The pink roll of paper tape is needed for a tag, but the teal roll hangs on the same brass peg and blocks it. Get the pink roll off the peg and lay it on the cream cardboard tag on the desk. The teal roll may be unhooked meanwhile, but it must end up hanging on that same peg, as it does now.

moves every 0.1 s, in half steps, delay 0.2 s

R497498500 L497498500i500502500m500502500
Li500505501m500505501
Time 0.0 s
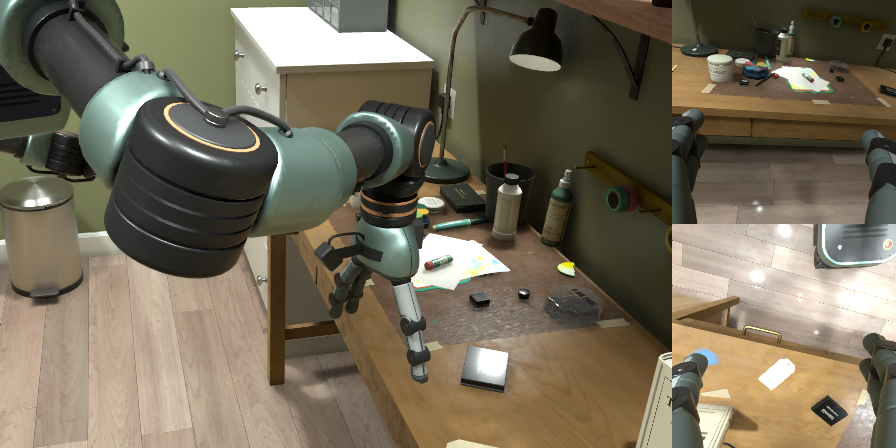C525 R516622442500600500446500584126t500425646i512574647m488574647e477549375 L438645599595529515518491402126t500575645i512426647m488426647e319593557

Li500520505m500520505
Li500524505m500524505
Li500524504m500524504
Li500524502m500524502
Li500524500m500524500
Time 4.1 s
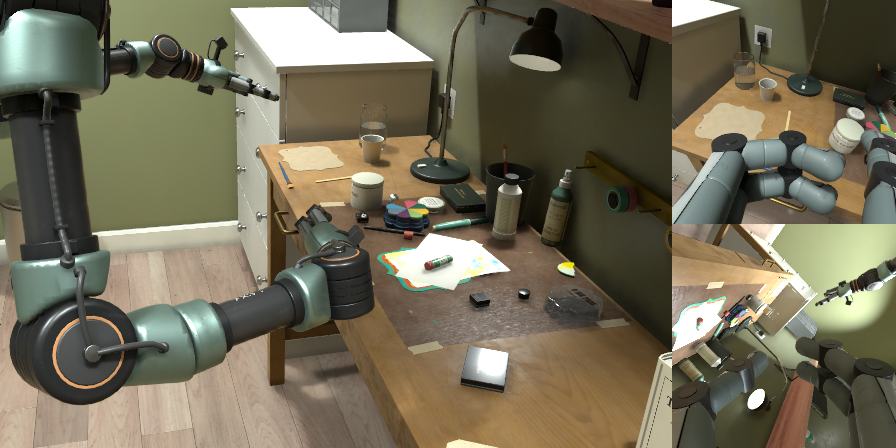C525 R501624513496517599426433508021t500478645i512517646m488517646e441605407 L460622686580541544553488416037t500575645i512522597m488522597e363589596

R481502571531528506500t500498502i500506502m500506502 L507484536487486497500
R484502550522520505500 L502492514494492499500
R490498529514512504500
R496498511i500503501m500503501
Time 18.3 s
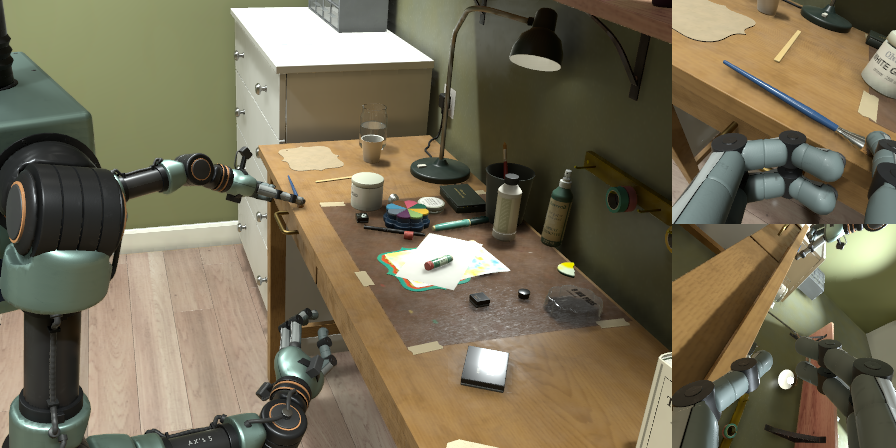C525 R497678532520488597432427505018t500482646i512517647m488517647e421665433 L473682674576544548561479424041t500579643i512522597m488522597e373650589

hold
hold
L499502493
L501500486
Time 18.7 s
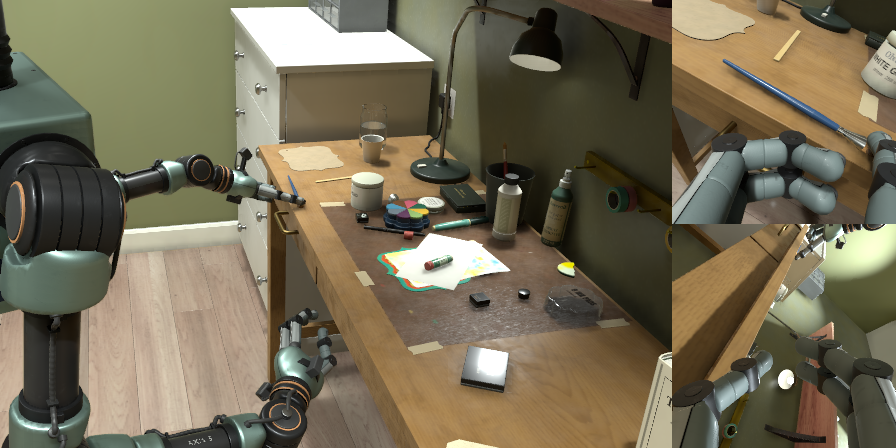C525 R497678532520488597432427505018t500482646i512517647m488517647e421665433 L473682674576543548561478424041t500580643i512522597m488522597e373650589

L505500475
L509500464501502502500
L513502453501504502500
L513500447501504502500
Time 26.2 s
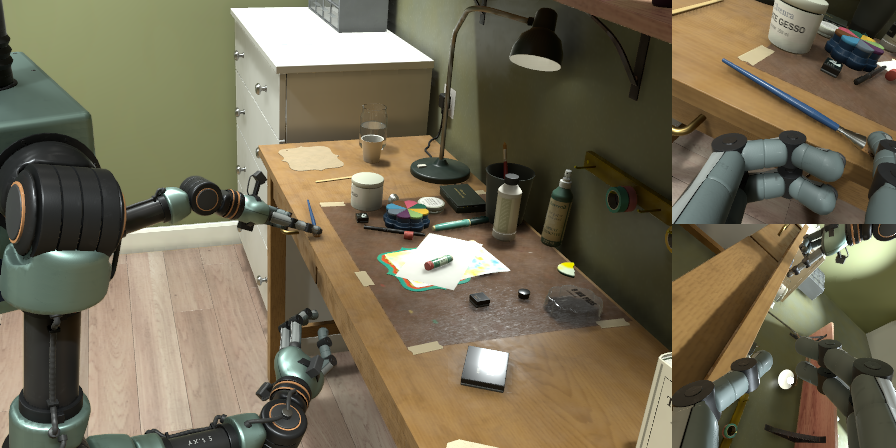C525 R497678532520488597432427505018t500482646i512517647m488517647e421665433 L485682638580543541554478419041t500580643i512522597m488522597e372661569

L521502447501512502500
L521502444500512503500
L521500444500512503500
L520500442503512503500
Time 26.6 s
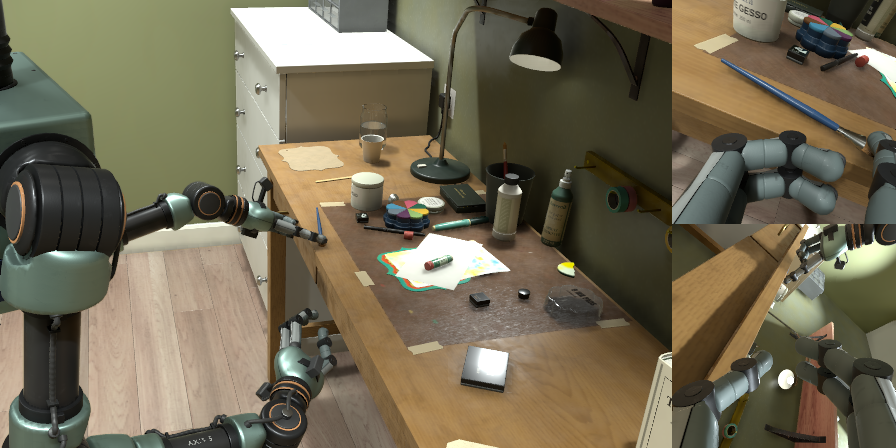C525 R497678532520488597432427505018t500482646i512517647m488517647e421665433 L489682628583544535548478415041t500580643i512522597m488522597e374662564

L522502442501512502500
L521502444501512502500
L521500447501514502500
L521500447503514503500
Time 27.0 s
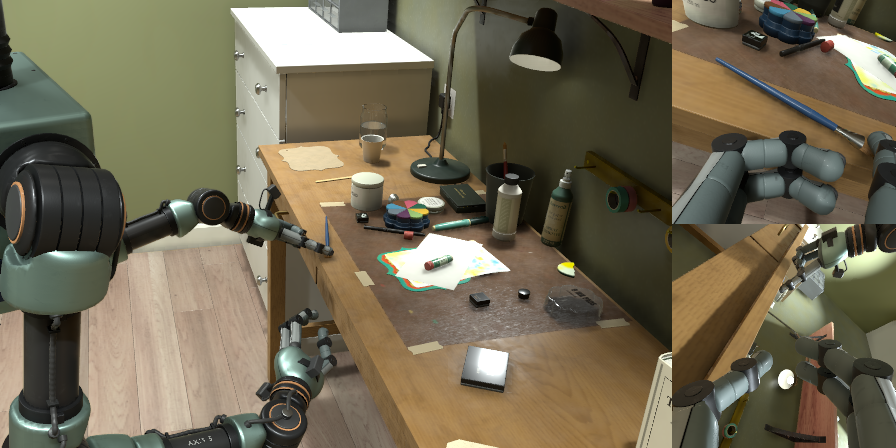C525 R497678532520488597432427505018t500482646i512517647m488517647e421665433 L494682616585544528541478412041t500580643i512522597m488522597e377664558

L520500449501516504500
L522496451501518504500t500500499
L521494454503518503500
L520494452503518503500t500501500
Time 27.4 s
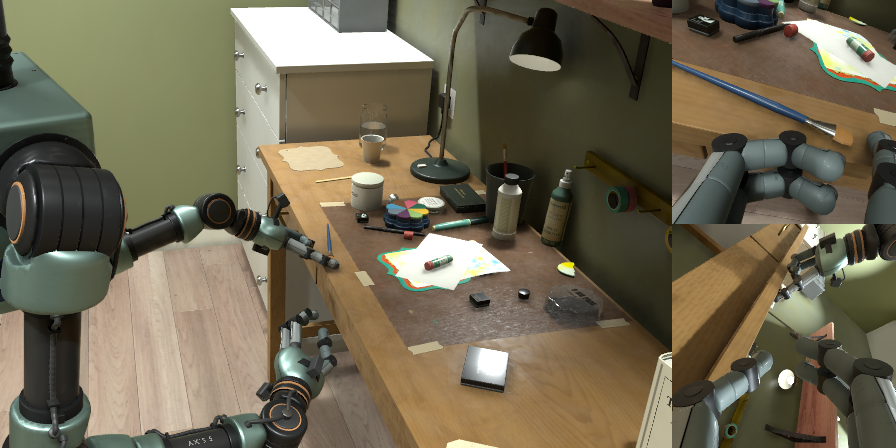C525 R497679532520488597432427505018t500482646i512517647m488517647e421665433 L498683605586546519532479408041t500579643i512522597m488522597e380665552

L520496452501518504500
L522496451501518504500
L522498451501518504500
L522496451500518503500
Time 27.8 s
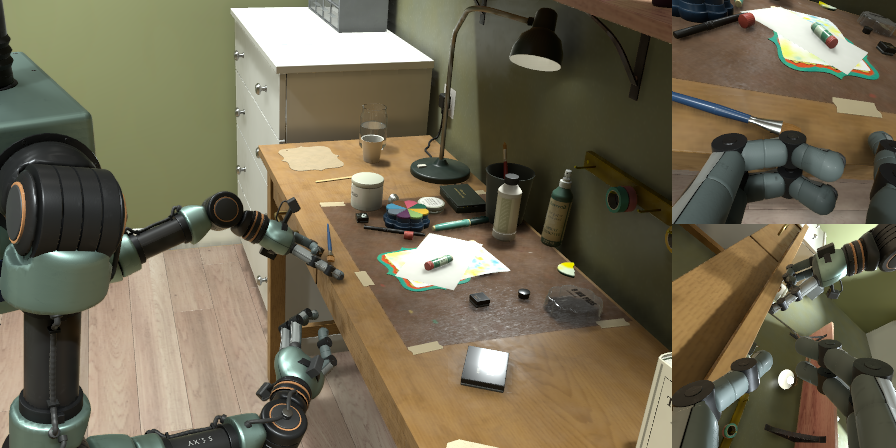C525 R497678532520488597432427505018t500482646i512517647m488517647e421665433 L503682595587549509520481404042t500580643i512522597m488522597e385664548

L520496455500518503500
L518496462501516502500
L514498473501510502500m500500502
L513498481501506502500m500500502
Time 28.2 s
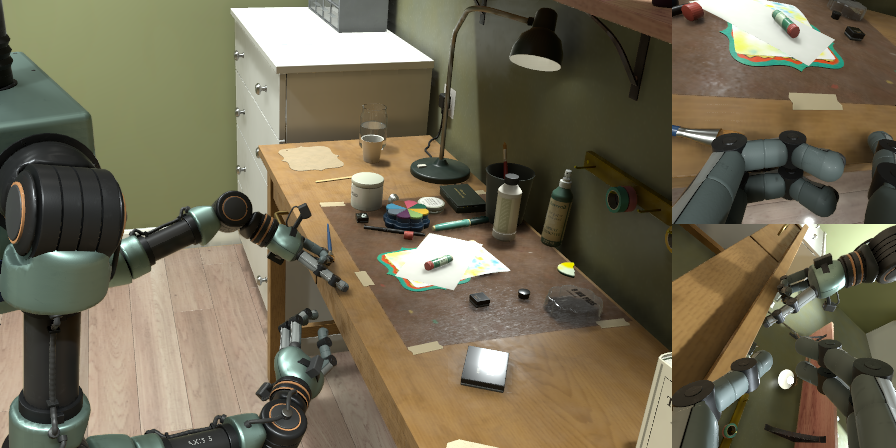C525 R497678532520488597432427505018t500482646i512517647m488517647e421665433 L507682586586551498509482402042t500580643i512522597m488522596e390663545

L511500491498504501500
hold
Lm500501500
Lm500501499
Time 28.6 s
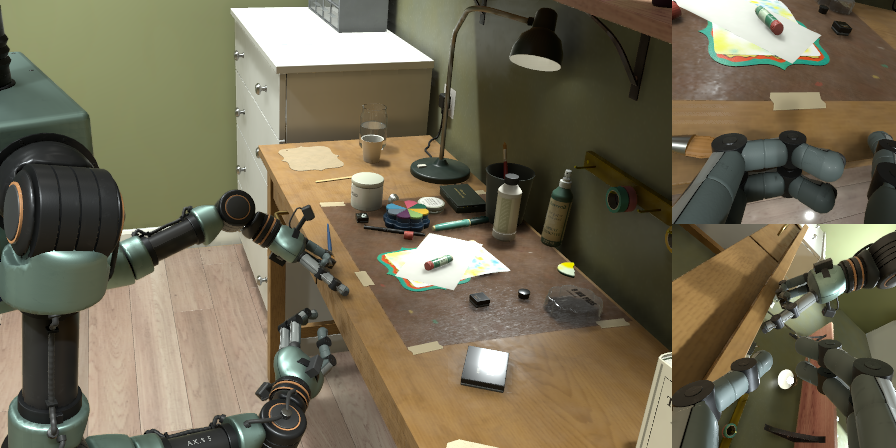C525 R497678532520488597432427505018t500482646i512517647m488517647e421665433 L507681583585552496505483402042t500580643i512522597m488522598e391663543

L506500498m500501498
L505494496m500500497
L500482497m500500496
L492464496m500499497
L485450497m500499500
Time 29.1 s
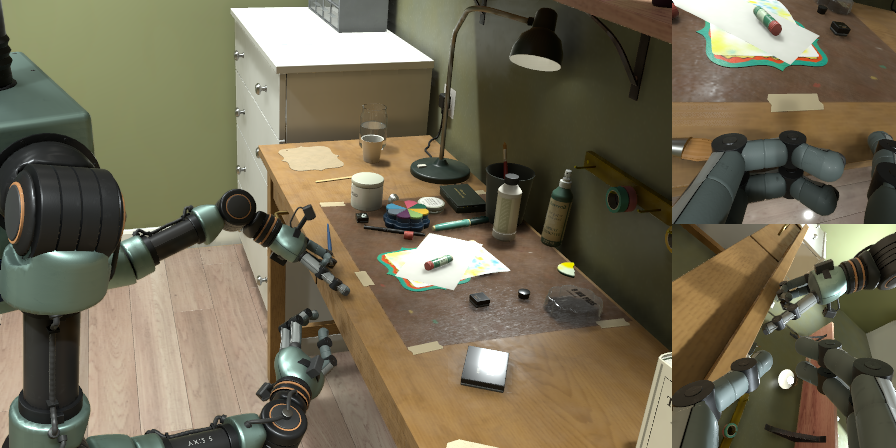C525 R497679531520488597432427505018t500482646i512517647m488517647e421665433 L508681582585552495505483402041t500580643i512522597m488522596e392663543

L483454496m500500502
R499498498 L487470497
L493484498m500500502
hold
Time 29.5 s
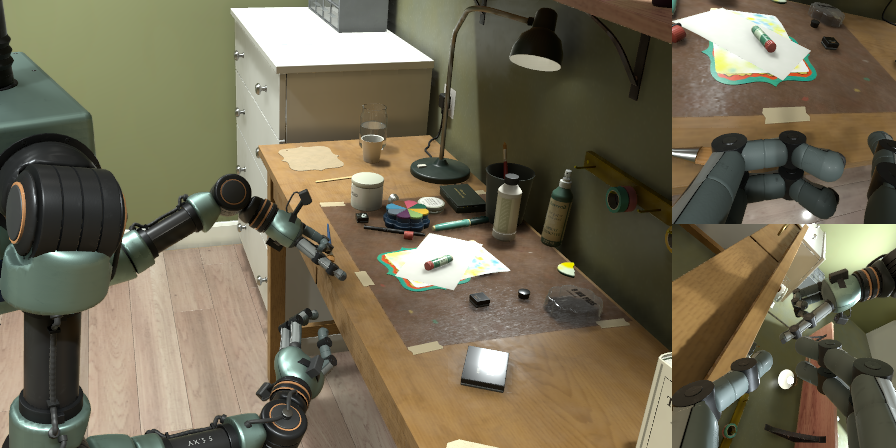C525 R497678532519488597432427505018t500482646i512517647m488517647e421665433 L506672581586551495505482402042t500580643i512522597m488522596e392663542

hold
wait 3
L498500501
R497498500
hold
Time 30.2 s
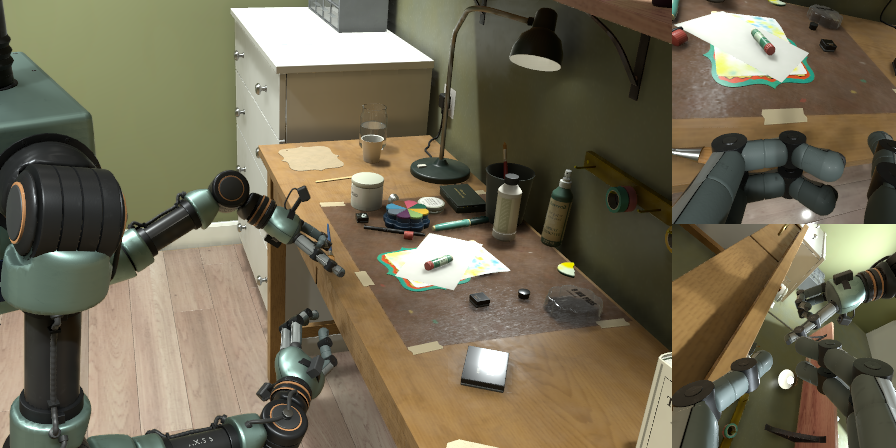C525 R497679532519488597432427505018t500482646i512517647m488517647e421665433 L505671581586551495505482402042t500580643i512522597m488522597e391663542

hold
hold
L499492506498496501500t500487503i500470543m500470543
L502486512494492505500t500483502i500455549m500455549
L502476522486486509500
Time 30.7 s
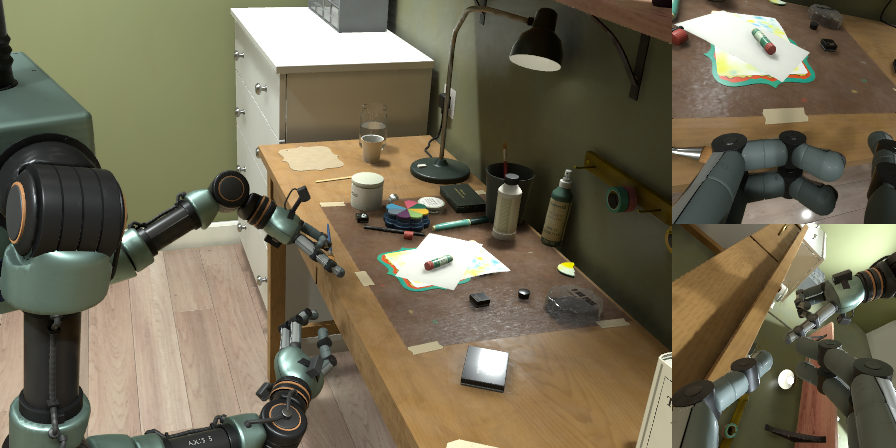C525 R497678532520488597432427505018t500482646i512517647m488517647e421665433 L505672582586552495505482402042t500580643i512522597m488522597e391663543

L506472532477480514500t500492500m500474514
L508470538473472517500t500494499
L508474540473468520500t500494500i500497501
L506478539473466520500t500492499
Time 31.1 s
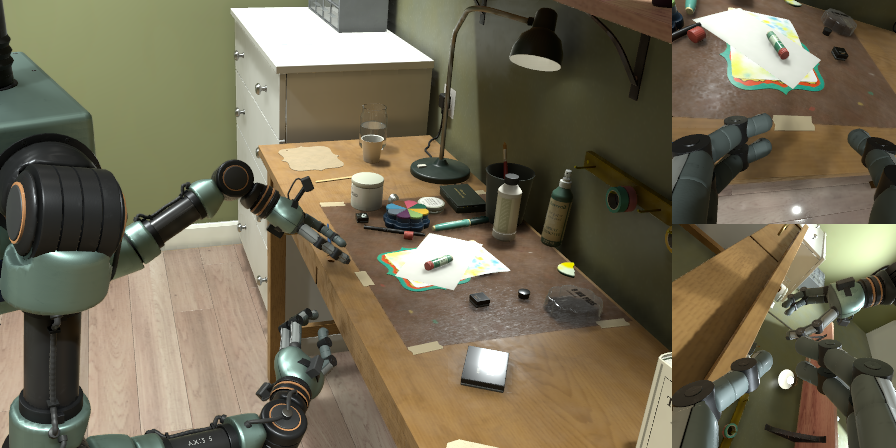C525 R497678532520488597432427505018t500482646i512517647m488517647e421665433 L506668586583556498515474405066t500563646i512480646m488480646e395662546

R499498498 L505486537473466520500t500486500
L505488537471464521500t500483500
L505494535474464522500t500484500
L507498533477464522500t500488500
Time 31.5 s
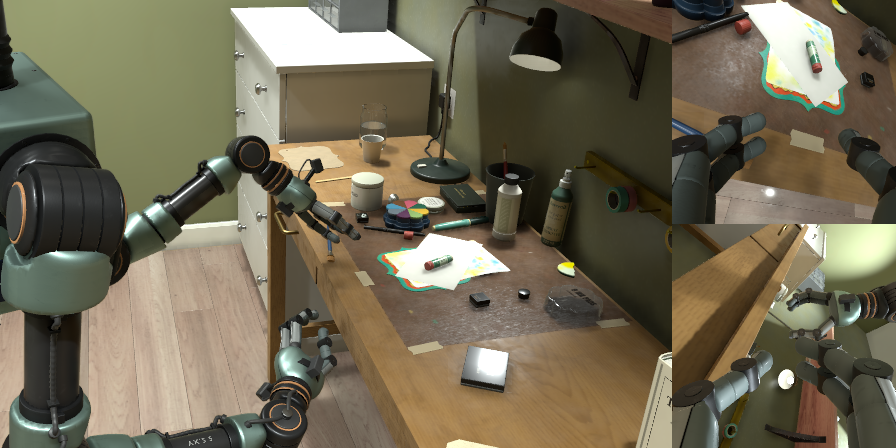C525 R497678532520488597432427505018t500482646i512517647m488517647e421665433 L508664594574567503541459418059t500553645i512477647m488477647e403657553

L507502530476464525500t500488500
L506504529478466526500t500488500
L504506530479466525500
L505510527480466527500t500493498i500506498m500506498
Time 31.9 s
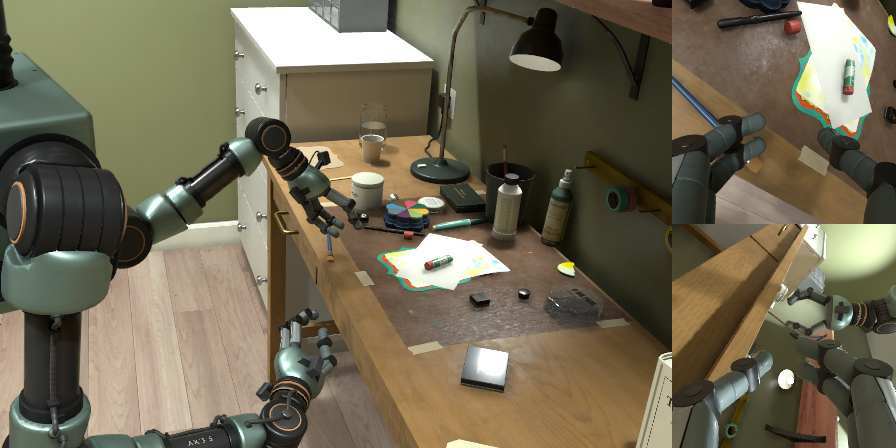C525 R497678532520488597432427505018t500482646i512517647m488517647e421665433 L509664602560580507567455440041t500536646i512477647m488477647e412651559

L505512527481468531500t500497500i500501500m500499500
L504512523483470535500t500494499i500504499m500504499
L499510521484472537500t500487497i500508498m500508498
L492506515485472536500t500499501i500498501m500498501
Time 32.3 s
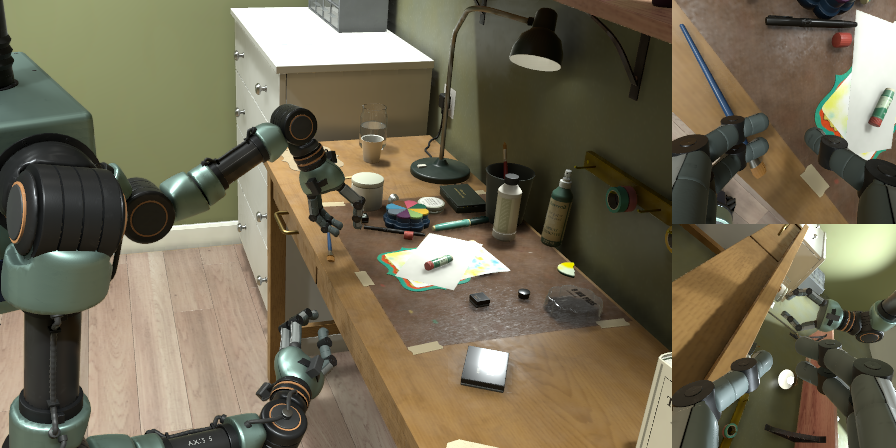C525 R497678532520488597432427505018t500482646i512517647m488517647e421665433 L510667608541591507586463465029t500526645i512480646m488480646e421641565

L481502511488472536500i500495501
L474500506490470532500t500506502
L471498503493472526500m500497500
L476498502497478518500
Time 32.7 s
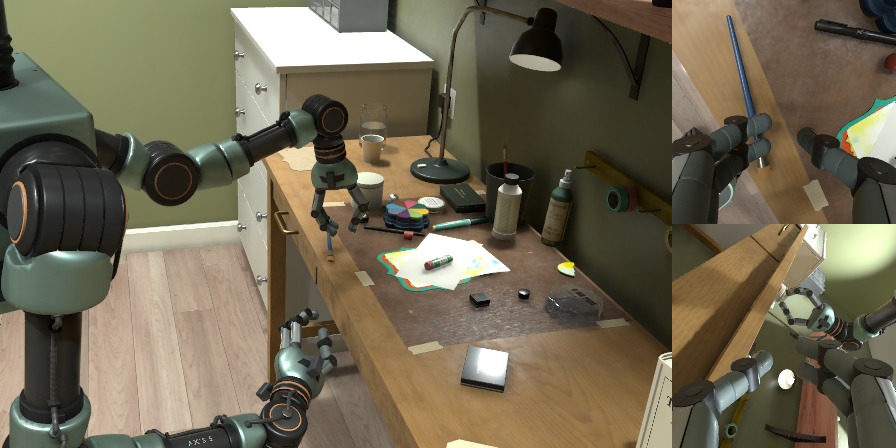C525 R497679532520488597432427505018t500482646i512517647m488517647e421665433 L508669611515599502598485487024t500521645i512480646m488480646e430626572

L483498501500486510500
L490498500501494504500
hold
hold
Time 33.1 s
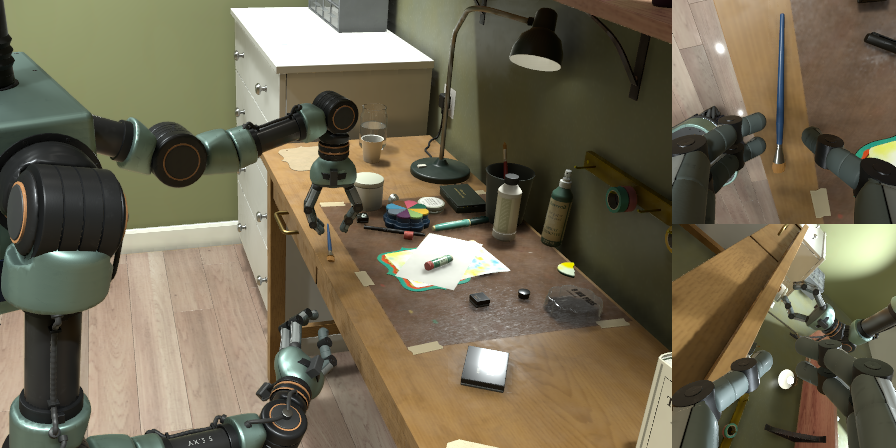C525 R497678532520488597432427505018t500482646i512517647m488517647e421665433 L503669612501600500600499503030t500524646i512477646m488477646e433620573

L499498498500500500500
hold
hold
L497510497
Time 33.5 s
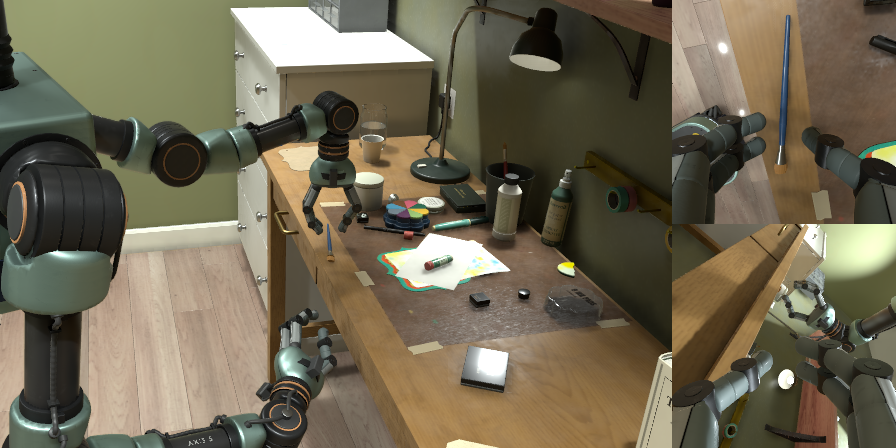C525 R497678532520488597432427505018t500482646i512517647m488517647e421665433 L503669612500600500600500504030t500524646i512477646m488477646e433619573

L496522498
L496532498
L496530498
L497526497
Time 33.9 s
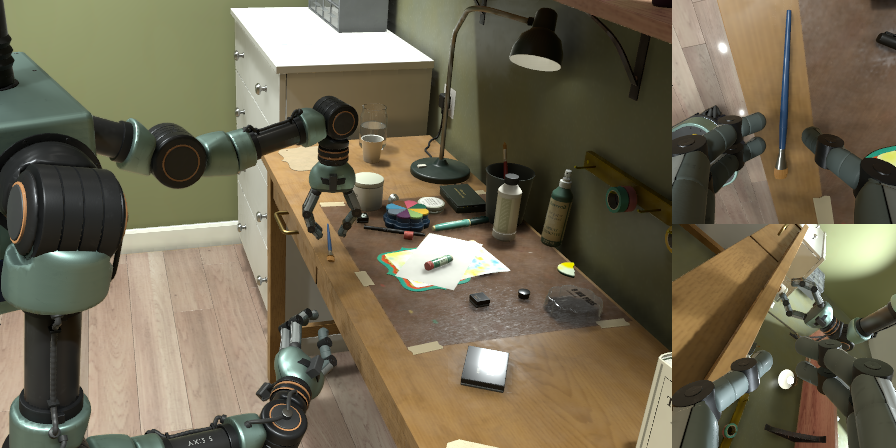C525 R497678532520488597432427505018t500482646i512517647m488517647e421665433 L502672612500600500600500504030t500524646i512477646m488477646e433620573

L499514498
L499506498
hold
hold
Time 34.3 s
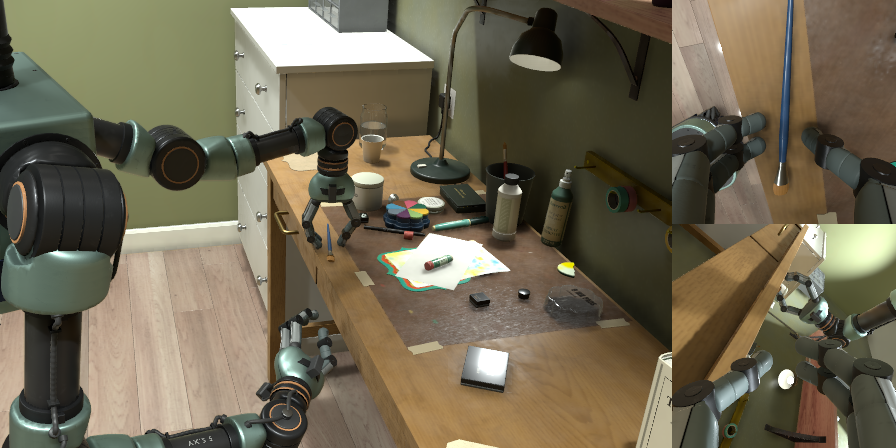C525 R497678532520488597432427505018t500482646i512517647m488517647e421665433 L502677612500600500600500504030t500524645i512477646m488477646e432621573

Lt500495500i500505500m500504500
hold
Lt500495500m500504500
Lt500495500i500505500m500504500
Lt500495500m500504500
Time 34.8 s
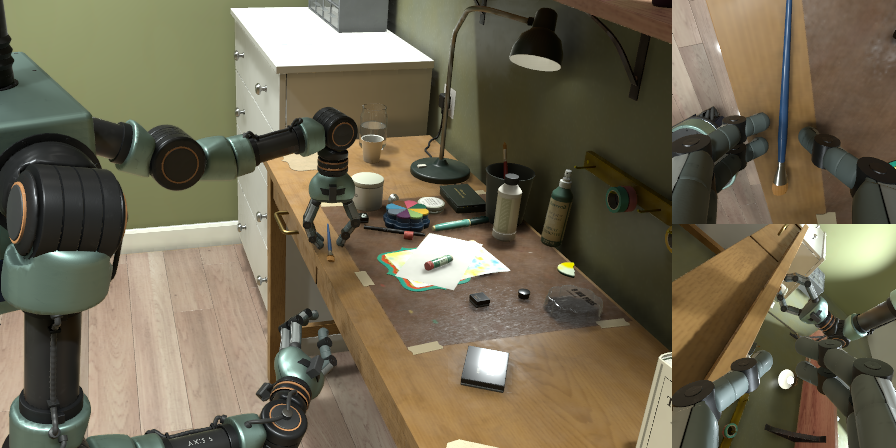C525 R497679531520488597432427505018t500482646i512517647m488517647e421665433 L503677612500600500600500504023t500520646i512481646m488480646e432621573

Lt500495500i500505500m500504500
Lt500495500i500505500m500504500
Lt500495500i500505500m500504500
Lt500494500i500505500m500504500
